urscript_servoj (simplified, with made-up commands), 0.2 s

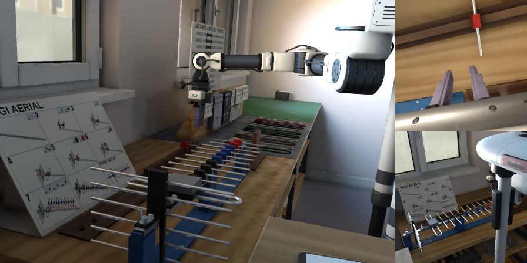R joints 71 92 -93 89 -87 87 17, 739 -253 141, -2 1 -100, 1 -100 -1, 29. Torso joints 613. Base. Camera 282 1065 410, 32 -92 -21, -94 -34 6
servoj([1.2433, 1.6028, -1.6278, 1.5507, -1.5239, 1.5263, 0.2988])
rq_move(188)
set_torso([0.613])
set_base([0.000, 0.000, 0.0000])

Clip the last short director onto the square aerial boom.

servoj([1.1291, 1.5673, -1.6531, 1.3004, -1.5486, 1.4977, 0.1642])
